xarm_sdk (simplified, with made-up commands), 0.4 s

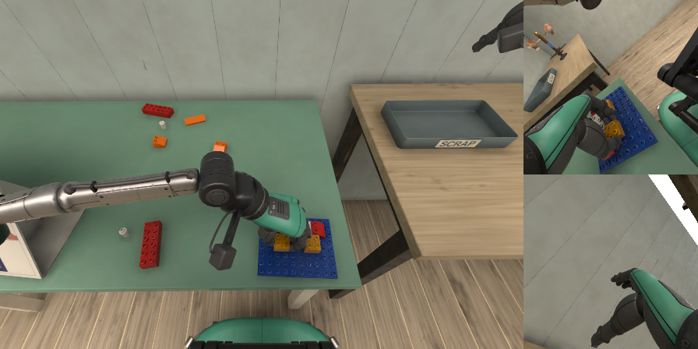R 636 -405 340, 81 -7 -58, 58 -5 82, 96, tips 15 -12 123, 21 106 124, 4 106 125, -13 107 122, -28 104 102. L 325 -43 34, -1 -1 -100, 5 100 -1, 25, tips 15 -25 124, 24 -65 125, 6 -65 125, -10 -42 56, -22 -42 51. Base. Head 0 43. Camera 161 0 491, 59 0 -81, 0 -100 0
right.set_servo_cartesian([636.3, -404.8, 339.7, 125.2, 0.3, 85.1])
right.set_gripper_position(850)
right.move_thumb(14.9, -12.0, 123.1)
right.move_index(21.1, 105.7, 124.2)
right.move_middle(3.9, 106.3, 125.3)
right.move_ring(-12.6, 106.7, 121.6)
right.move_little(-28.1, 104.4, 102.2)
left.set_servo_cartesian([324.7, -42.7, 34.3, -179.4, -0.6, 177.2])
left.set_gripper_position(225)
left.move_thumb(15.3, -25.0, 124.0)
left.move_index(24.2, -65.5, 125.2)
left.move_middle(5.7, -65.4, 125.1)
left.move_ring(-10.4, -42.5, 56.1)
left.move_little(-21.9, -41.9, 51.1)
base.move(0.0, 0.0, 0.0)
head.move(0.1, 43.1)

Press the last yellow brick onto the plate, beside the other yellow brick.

right.set_servo_cartesian([636.4, -404.9, 339.6, 125.2, 0.3, 85.1])
left.set_servo_cartesian([325.4, -42.9, 31.1, -179.3, -0.6, 177.2])
left.set_gripper_position(96)
left.move_thumb(18.5, -56.2, 112.2)
left.move_index(21.7, -48.6, 119.2)
left.move_middle(5.3, -50.4, 118.3)
left.move_ring(-10.6, -42.7, 55.8)
left.move_little(-21.4, -41.4, 51.4)
base.move(0.1, -0.1, 0.0)
head.move(0.0, 42.9)
